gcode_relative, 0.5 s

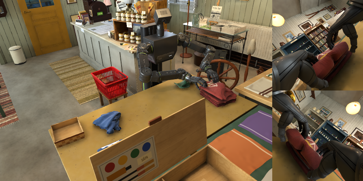R 589 -1 56, 61 22 -76, 72 26 64, 58, tips 13 3 105, 18 74 105, 4 73 105, -10 76 102, -23 76 91. L 589 106 58, 59 -24 -77, -71 30 -64, 57, tips 13 -4 105, 17 -73 105, 3 -75 105, -11 -74 102, -23 -71 92. Base. Camera 1533 -1090 888, -76 40 -52, 51 86 -8

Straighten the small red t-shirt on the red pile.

T1 G91 G1 X0.6 Y0.3 Z0.1 A0.0 B0.0 C0.0 S41.7
T1 M100 (thumb) 0.0 6.8 0.0
T1 M100 (index) -0.1 -9.1 0.0
T1 M100 (middle) 0.1 -7.9 0.1
T1 M100 (ring) 0.1 -7.4 0.0
T1 M100 (little) -0.4 -4.2 0.0
T2 G91 G1 X0.7 Y0.4 Z0.1 A0.0 B0.0 C0.0 S41.5
T2 M100 (thumb) 0.0 -5.7 0.0
T2 M100 (index) -0.1 7.7 0.0
T2 M100 (middle) 0.1 7.8 0.0
T2 M100 (ring) 0.0 8.0 0.0
T2 M100 (little) 0.3 7.9 0.3
